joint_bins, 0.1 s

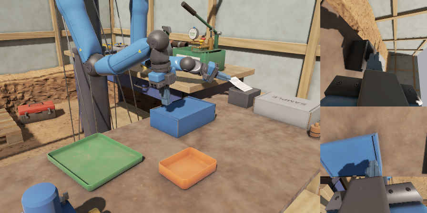R joints -10 17 101 8 -114 18, 519 -106 127, 4 14 -99, -7 -99 -15, 0. L joints 7 -12 105 -55 -41 130, 520 387 120, 71 62 -32, 45 -6 89, 0. Torso joints 728. Base. Camera 1080 -767 440, -62 70 -36, 75 66 0

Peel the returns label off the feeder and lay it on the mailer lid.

128 128 128 128 128 128 1 127 128 139 136 121 117 7 128 128 128 128
